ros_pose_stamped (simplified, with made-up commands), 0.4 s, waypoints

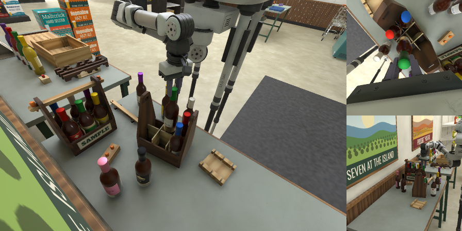R 548 90 319, -1 0 -100, 93 -36 -1, 28. Base. Camera 967 356 667, -62 -38 -69, -59 80 9
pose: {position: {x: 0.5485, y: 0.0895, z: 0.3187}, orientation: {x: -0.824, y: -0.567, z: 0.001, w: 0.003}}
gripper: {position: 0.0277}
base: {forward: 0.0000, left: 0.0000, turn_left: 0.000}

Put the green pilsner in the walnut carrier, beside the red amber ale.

pose: {position: {x: 0.5489, y: 0.0894, z: 0.2710}, orientation: {x: -0.824, y: -0.566, z: 0.003, w: 0.000}}
gripper: {position: 0.0000}
